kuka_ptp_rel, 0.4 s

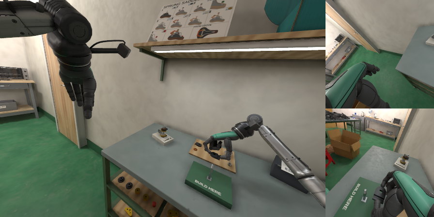R joints -7 65 49 94 106 -98 -22, 383 -482 967, -16 36 -92, 90 43 1, 22, tips 17 21 107, 17 72 108, 6 45 63, -10 43 56, -22 42 51. L joints 125 13 -76 76 75 -97 61, 564 -28 1164, 0 0 -100, -100 0 0, 96, tips 15 12 123, 21 -106 124, 4 -106 125, -13 -107 122, -28 -104 102. Torso joints 187. Base. Camera 173 -48 1279, 81 -52 -27, -51 -85 10

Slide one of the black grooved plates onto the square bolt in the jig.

R: PTP_REL {A1 -0.76, A2 -0.29, A3 0.53, A4 1.53, A5 1.05, A6 -0.91, A7 -0.61}
R: GRIP(6.5)
L: PTP_REL {A1 -0.08, A2 0.04, A3 -0.04, A4 0.01, A5 -0.02, A6 0.07, A7 -0.01}
